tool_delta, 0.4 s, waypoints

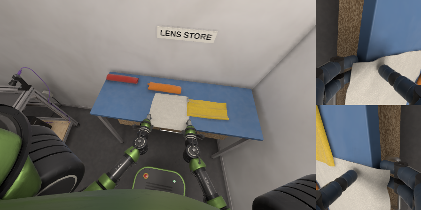R 189 825 326, 6 79 62, -15 62 -77, 32, tips 0 -25 145, 12 25 146, -12 25 146. L -52 824 364, 14 79 60, 5 -61 79, 29, tips 0 23 145, 12 -23 147, -12 -23 147. Base. Camera 1670, 0 86 52, 100 0 0

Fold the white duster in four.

R500501494500500500489t500506500i500494501m500493501 L500499496500500500489t500495500i500507499m500507499 B500500500
